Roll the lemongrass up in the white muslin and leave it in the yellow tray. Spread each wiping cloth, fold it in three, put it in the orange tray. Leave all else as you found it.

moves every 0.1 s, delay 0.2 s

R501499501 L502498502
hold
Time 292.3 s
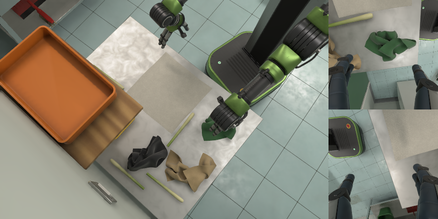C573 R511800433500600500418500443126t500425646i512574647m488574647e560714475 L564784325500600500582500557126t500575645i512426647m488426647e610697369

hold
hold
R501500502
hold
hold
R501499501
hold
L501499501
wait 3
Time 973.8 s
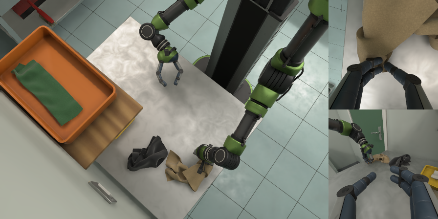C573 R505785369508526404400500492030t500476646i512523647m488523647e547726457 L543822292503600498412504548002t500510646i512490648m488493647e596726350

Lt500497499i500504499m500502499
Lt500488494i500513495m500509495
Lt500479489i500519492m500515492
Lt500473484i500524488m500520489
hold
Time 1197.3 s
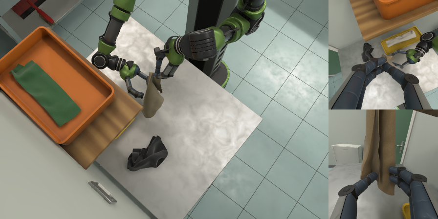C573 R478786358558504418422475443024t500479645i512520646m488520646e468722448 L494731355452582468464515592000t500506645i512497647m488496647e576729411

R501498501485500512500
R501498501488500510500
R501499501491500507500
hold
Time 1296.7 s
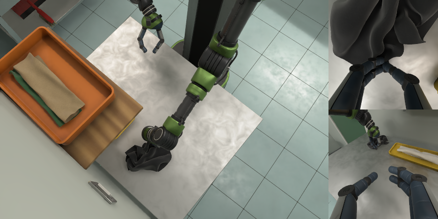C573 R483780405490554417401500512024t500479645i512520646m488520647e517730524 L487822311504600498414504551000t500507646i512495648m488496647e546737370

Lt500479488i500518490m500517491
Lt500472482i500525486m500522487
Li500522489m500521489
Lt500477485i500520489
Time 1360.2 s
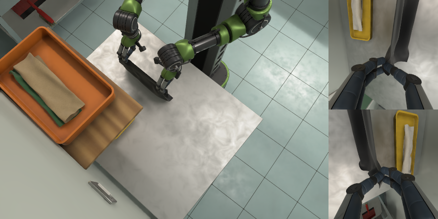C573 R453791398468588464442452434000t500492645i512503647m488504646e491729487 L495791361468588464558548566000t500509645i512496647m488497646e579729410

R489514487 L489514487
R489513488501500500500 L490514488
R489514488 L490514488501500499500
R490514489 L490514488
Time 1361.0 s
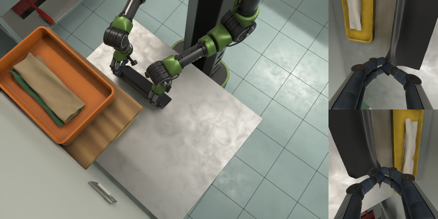C573 R445801389470589466441455433000t500492645i512503647m488504646e486729475 L487801352470589466559545567000t500509645i512496647m488497646e567729403

hold
hold
hold
hold
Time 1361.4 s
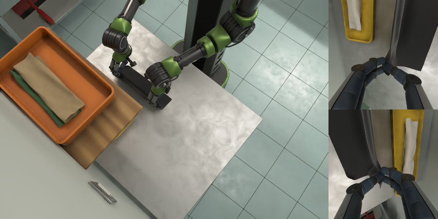C573 R445802389470589466441455433000t500492645i512503647m488504646e486729474 L487802352470589466559545567000t500509645i512496647m488497646e566729403

hold
hold
hold
hold
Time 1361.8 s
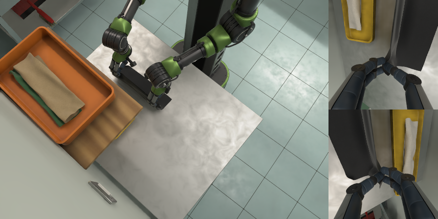C573 R445802389470589466441455433000t500492645i512503647m488504646e486729474 L487802352470589466559545567000t500509645i512496647m488497646e566729403

hold
hold
hold
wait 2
R502500502500500501500 L502500502
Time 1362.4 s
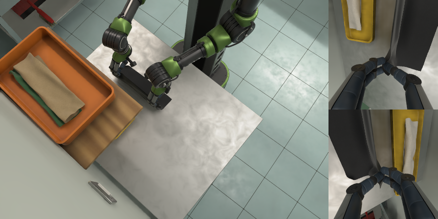C573 R445802389470589466441455433000t500492645i512503647m488504646e486729474 L487802352470589466559545567000t500509645i512496647m488497646e566729403

R504501505499500501500 L504501504499500501500
R506505508498500502500 L507505508497500502500
R508510510496500503500 L509510510496500503500
R509514511495500504500 L510514511495500504500
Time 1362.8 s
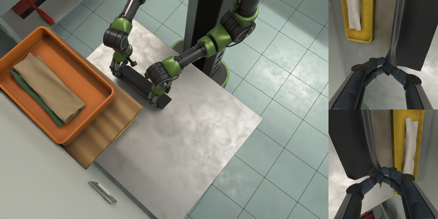C573 R446802390469588465441453434000t500492645i512503647m488504646e487729476 L488803353469588465558547566000t500509645i512496647m488497646e568730404

R509516511495500505500 L509516510495500505500
R509518511495500505500 L509518510495500505500
R509518510495500504500 L509518510495500504500
R509518510495500504500 L509518510496501504500
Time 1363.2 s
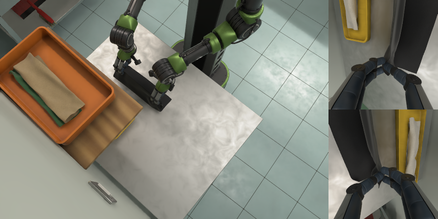C573 R449808393465585460444447437000t500492645i512503647m488504646e489729482 L491808356465585460556553564000t500509645i512496647m488497646e574729407

R508516510496500504500 L509516510496501504500
R508515510496500504500 L508515509496500504500
R507513509496500503500 L508513508496500504500
R506511508496500503500 L507511507496500503500
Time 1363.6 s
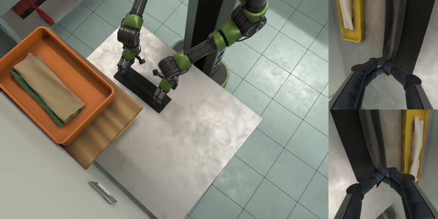C573 R452814396461581456447441439000t500492645i512503647m488504646e491729487 L493814359461581456553559561000t500509645i512496647m488497646e579729409

R504508505 L505507505
R503504503 L503504503498500501500
hold
hold
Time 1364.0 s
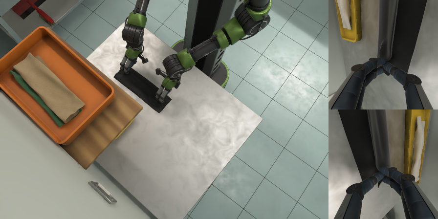C573 R453817397458578453448437442000t500492645i512503647m488504646e491729489 L495817361458578453552563558000t500509645i512496647m488497646e581729410

R500500501
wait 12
L501500501
R501500502499500501500 L502501502
R502501503 L502502503499500501500
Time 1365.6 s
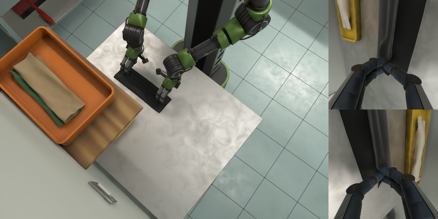C573 R453817398459578453448438442000t500492645i512503647m488504646e491729489 L495817361458578453551563558000t500509645i512496647m488497646e581729410

R503503504498500502500 L504503504
R504504504 L505504505498500502500
R504505505498500502500 L505505506498500502500
R504505504498500502500 L505505506498500502500
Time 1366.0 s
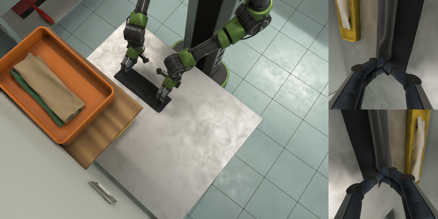C573 R454818399457577452449436443000t500492645i512503647m488504646e491729491 L496818362458577452551564558000t500509645i512496647m488497646e582729411

R503504504498500502500 L505504505498500502500
R502503503 L504503503
hold
L501500501
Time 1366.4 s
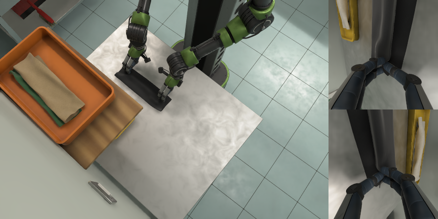C573 R455820400456575451451434444000t500492645i512503647m488504646e491728492 L497820363456575450549566556000t500509645i512496647m488497646e585728411

R501500501
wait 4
R501499501t500522487i500482490m500483491 Lt500478488i500518490m500516492
R501498502t500510494i500494495m500495496 L501498501t500490494i500506495m500504496
R501497502t500493499i500512499m500511499 Lt500506499i500489498m500488500
R501497502t500484501i500519500m500519501 L502497502t500515501i500482500m500481501
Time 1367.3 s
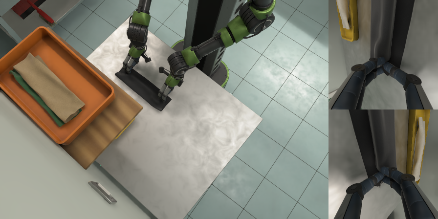C573 R455820400456575450451433444000t500492645i512503647m488504646e492728493 L497820364456575450549567556000t500509645i512496647m488497646e585728411

R501497502t500482502i500520501m500520502 L502497502t500517502i500480501m500480502
R502497502t500488501i500513501m500512501 L502497502t500511502i500488501m500487501
Rt500496500i500505500m500504500 L502497502t500504500m500495500
R502497501
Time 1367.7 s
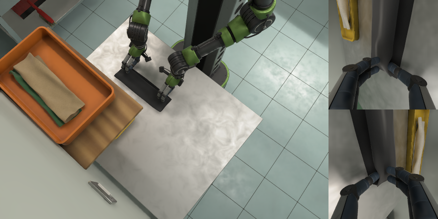C573 R455819400456575450451433444027t500477645i512521646m488521647e492728494 L498819364456575450549567556027t500523645i512479647m488479647e586728412

R502497501 L502497502
R502497502 Lt500499500
R501497502 L502497502
R502497502 L502497503
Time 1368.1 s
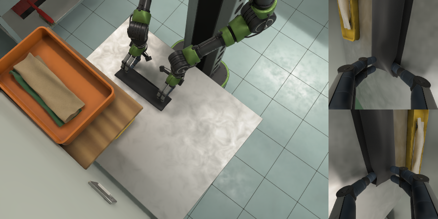C573 R456818401456575450451433444031t500475645i512523646m488523647e492728494 L498818364456575450549567556031t500525645i512477647m488476646e587728412

R503496504 L503496504
R505495506 L505495506
R505493506501500499500 L505492506501500499500
R504490505503500497500 L504490505503500497500
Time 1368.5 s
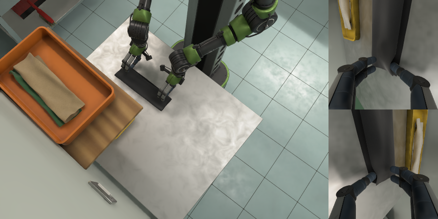C573 R457817402456575451451434444031t500475645i512523646m488523647e492728496 L499817365456575450549567556030t500524645i512477647m488476646e588728412

R503487502506500494500 L502487503507500494500
R502485499509500491500 L501485501510500492500
R501486497511500490500 L499486500511500490500
R500488497512500490500 L499488499512500489500
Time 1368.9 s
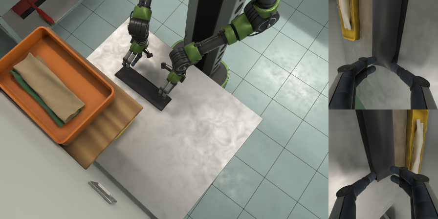C573 R458814403459579454448438441031t500475645i512523646m488523647e492728495 L500814367459579454552562559030t500524645i512477647m488477646e588728413

R499492498512500490500 L498492498512500489500
R499495498512500489500 L498495498512500490500
R497498497513500489500 L498499497512500490500
R497500496513500489500 L497501496512500489500
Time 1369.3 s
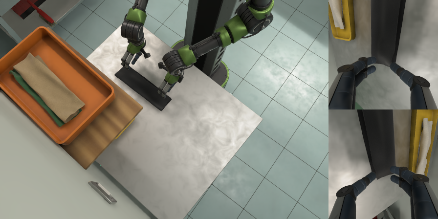C573 R458810402470589465441454434031t500476645i512523646m488523647e491729488 L500810367470589466559546567030t500524645i512477647m488477646e580729410

R495502494512500490500 L495502494512500489500
R495504493512500490500 L494503493512500490500
R495504494510500492500 L495503495510500492500
R496503496507500494500 L497502496507500494500
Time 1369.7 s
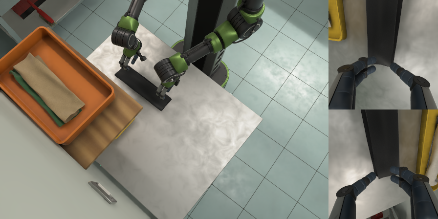C573 R457811401482596479436472428031t500476645i512523646m488523647e487730476 L499811365481596479564528572030t500524645i512477647m488477646e569730405

L499501499
L500500500501500498500
hold
hold
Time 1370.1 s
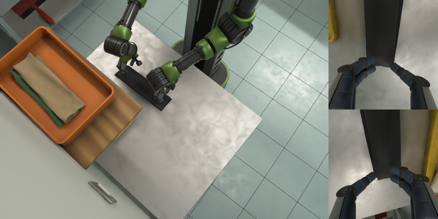C573 R456812399488598487435482426031t500476645i512523646m488523647e484729470 L498812364488598487565518574030t500524645i512477647m488477646e564729401

hold
hold
R502505500501499500500t500498500i500502500m500502500 L500505502501499500500t500503500i500498500m500498500
R503510500 L500510504
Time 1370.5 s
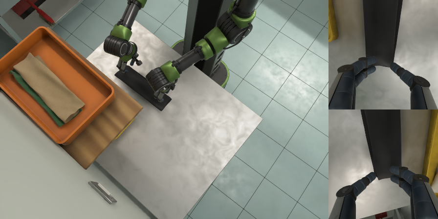C573 R456812400488598487435482426031t500476645i512523646m488523647e484729470 L498812364488598487565517574030t500524645i512477647m488477646e564729401

R504515500501498499500 L500515505501498499500t500502500
R503517501501498499500 L500517505501498499500
R502516500501498498500 L500516503
R501513501502499499500 L500513502502499499500
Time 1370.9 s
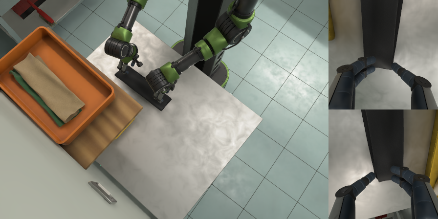C573 R457816400489599488436484425034t500474645i512525646m488525647e483729468 L498816365489599488564516575034t500526645i512475647m488475647e562729400

R501511501502500498500 L500510501502500499500
R501509500 L500509500502500498500
R500507500502500498500 L501507500502500498500
R500505501 L501505500
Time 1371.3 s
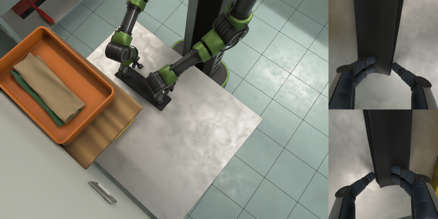C573 R457821400491599490436486424035t500474645i512525646m488525647e482728465 L497820366491599490564514576034t500526645i512475647m488475647e559729399

L501502501501500499500
L500502501
hold
R500501500500500500500 Lt500501501
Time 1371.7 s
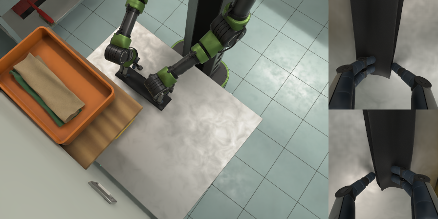C573 R457822400493599491436489424034t500474645i512525646m488525647e481728463 L498822366493599491564511576034t500526645i512475647m488475647e557728397

hold
Rt500499501
hold
L501502501499500501500
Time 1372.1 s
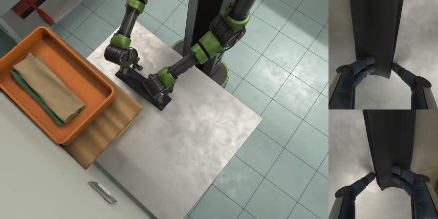C573 R457822399493599492436489424034t500474645i512525646m488525647e481728462 L498822366493599492564511576034t500526645i512475647m488475647e557728397

R501502501498500502500 L501502501498500502500
Lt500502501
R501502501498500502500 L501502501498500502500
hold
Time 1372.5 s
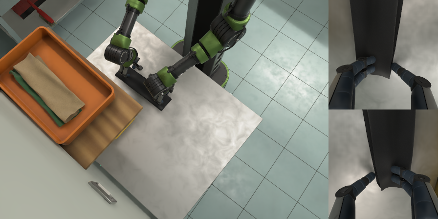C573 R457822400492599491436488424034t500474645i512525646m488525647e481728463 L498822366492599491564512576033t500525645i512475647m488475647e558728398

Rt500499501
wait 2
R499503499498500501500t500505500i500495500m500495500 L499503499498500501500t500496501i500505500m500505500
R498503498 L498503498498500502500
R497503497497500502500t500505500m500495500 L497503497497500503500t500495500i500505500m500505500
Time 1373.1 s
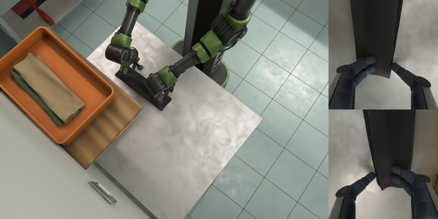C573 R457822400492599490436487424034t500474646i512525646m488525647e481728464 L498822366492599490564513576033t500525645i512475647m488475647e558728398

R497502497496500503500t500505500i500495500m500495500 L497503496496500503500t500495500i500505500m500505500
R497502497496500504500t500504500m500495500 L497503496495500503500t500495500i500505500m500505500
R498502497495500504500t500504500i500495500m500495500 L498503497495500504500i500505500m500505500
R498502497496500504500t500504501i500495500m500495500 L498502497496500504500t500496501i500505500m500505500
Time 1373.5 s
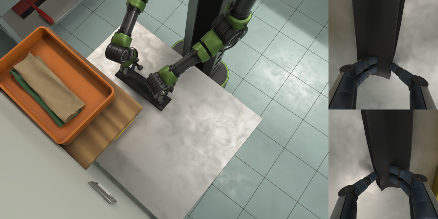C573 R456822399490599487437484424021t500481645i512519646m488519647e482728465 L497822365489599487563517576021t500519645i512481647m488481647e559729399

R498502498496500503500i500495500m500495500 L499502497496500503500t500497501i500505500m500505500
R497501498t500503501i500495500m500495500 L498502497t500497501i500505500m500505500
R497501498t500504501i500495500m500495500 L498501497t500496501i500505500m500505500
R497501497t500504500i500495500m500495500 L498501497t500497501i500505500m500505500
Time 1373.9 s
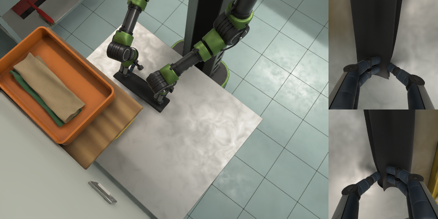C573 R456822398486598483437478425010t500486645i512514646m488513647e483729467 L496822364486598483563522575009t500513645i512487647m488487647e561729400

Rt500504500i500495500m500495500 L498501497500500501500t500496501i500506500m500505500
R499500498t500504500i500495500m500495500 L499501498t500495500i500506500m500506500
R499500499i500495500m500494500 L499501499t500499499i500507499m500506499
Rt500501500i500494499m500493499 Lt500499499i500508499m500507499
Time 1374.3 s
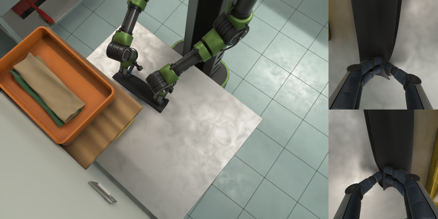C573 R455822397486597482438477425002t500490645i512509647m488509647e482729466 L495822363485597483563523574002t500510646i512491648m488491647e560729399

Rt500500499i500493499m500492498 Li500503499m500508499
Rt500503499i500497499m500496498 Lt500497499i500504498m500503499
Rt500513495i500491496m500490495 Lt500487495i500511495m500509496
Rt500522489i500485491m500483491 Lt500478489i500518491m500515491
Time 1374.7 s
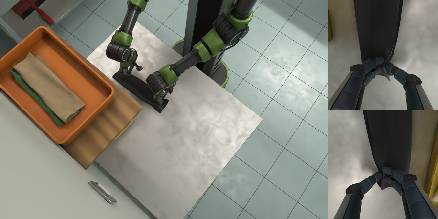C573 R454822396486597482438477425001t500488646i512506648m488506648e482728466 L495822362485597483563523574001t500512646i512493648m488495648e560729399

Rt500527484i500479488m500478488 Lt500473484i500522488m500520488
hold
Rt500526485i500481490 Lt500476486i500519490m500518490
hold
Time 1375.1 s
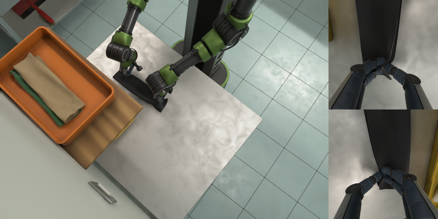C573 R454822396486597482438477425000t500490646i512505646m488507648e482729466 L495822362485597482563523574000t500508645i512497646m488496646e560729399

hold
R500500501
L502500501
R500499501 L502498501
R500497501 L502497501
R501495501499500501500 L501495501499500501500
R501493501498500502500 L500493501498500502500
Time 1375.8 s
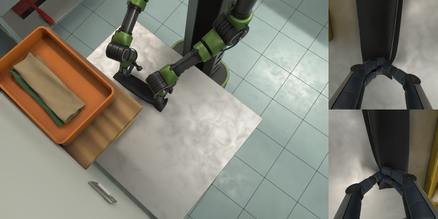C573 R454821396486597482438477425000t500490645i512505646m488507648e482729466 L495821362485597482563523574000t500508645i512497646m488496646e561729400

R501490501497500503500 L500490500497500502500
R500488501496500503500 L500488500496500503500
R499487500496500503500 L500487500496500503500
R499486499496500503500 L500486499496500503500
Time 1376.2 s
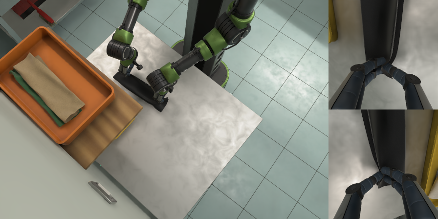C573 R454818396483596479438473426000t500491645i512505646m488507648e484729469 L495818362483596480562527574000t500508645i512497646m488496646e563729401

R499486499497500503500 L500486499496500503500
R499487499497500503500 L499487499497500503500
R499489499 L499489499497500502500
R500492500498500502500 L499492500
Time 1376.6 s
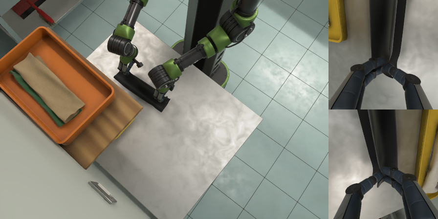C573 R454814396480595475439468427000t500491645i512505646m488507648e485729473 L494814362479595475561532572000t500508645i512497646m488496646e567729403

L500495500499500501500
hold
R500499500
Rt500523487
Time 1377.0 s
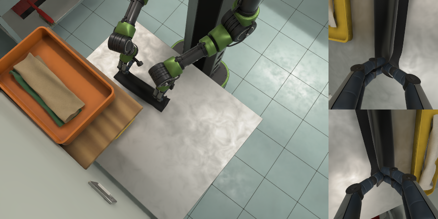C573 R453812395478594474440466428000t500493644i512504646m488505647e486729474 L494812361478594474560534572000t500508645i512497646m488496646e568730404

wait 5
R500496499 L499496499499500500500
R498491498499501501500 L498492497499500501500
R497484496497501502500 L496485495498501502500
R496479496497501503500 L495480494497501503500
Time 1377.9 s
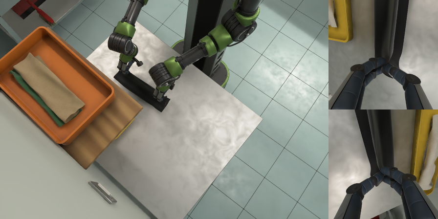C573 R453811395478594474440466428000t500493644i512504646m488505647e486729474 L494811361478594474560535572000t500508645i512497646m488496646e568730404

R497476497496501503500 L496476495496502503500
R498475498496502503500 L497475496496501503500
R499474499496502504500 L499474498496501503500
R500472500496501504500 L500473501495501504500
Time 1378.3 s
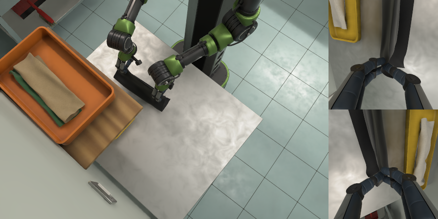C573 R452804393475592470440461430000t500493644i512504646m488504647e487730477 L492804359474592471560539570000t500508645i512497646m488496646e570730405

R502471503495500504500 L502471503495501504500
R504470505494500505500 L504469504494500505500
R505469506494500505500 L505469506494500505500
R506470507494500505500 L506469507494500505500
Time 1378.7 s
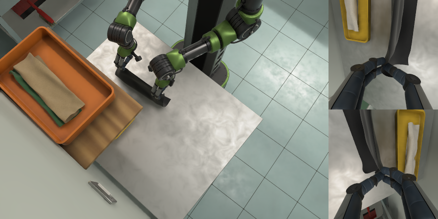C573 R452794393470589466441455433000t500493644i512504646m488504647e489729482 L492795359470589466559545567000t500508645i512497646m488496646e575729408

R506470507494500505500 L506470507494500505500
R505471506495500505500 L505471506495500505500
R505472506495500505500 L505472505495500505500
R505473505495500504500 L505473505495500504500
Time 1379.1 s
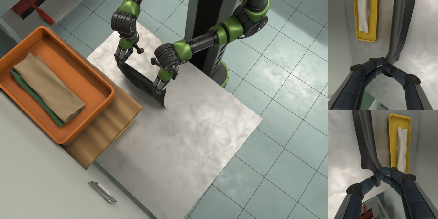C573 R453784395465585460444447436000t500493644i512504646m488504647e491729489 L493784361465585460556553563000t500508645i512497646m488496646e581729411

R504478505496500503500 L504478504496500503500
R503484504497500502500 L503484504497500502500
R502491503 L502491502
hold
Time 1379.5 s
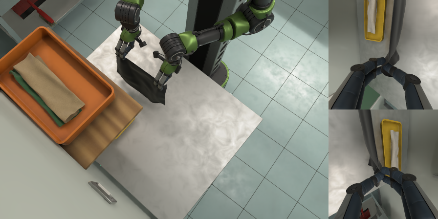C573 R455775397461581456447441439000t500493644i512504646m488504647e492728493 L495775362461581456553559560000t500508645i512497646m488496646e585728412

hold
hold
hold
L501499501
